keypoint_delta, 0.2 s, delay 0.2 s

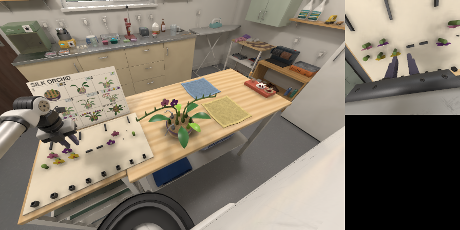R -452 500 308, 1 100 0, 90 -1 44, 25. Base. Camera 605, 0 72 70, 100 0 0

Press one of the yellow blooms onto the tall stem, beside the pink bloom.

R474527491499501501499501501 B500500500
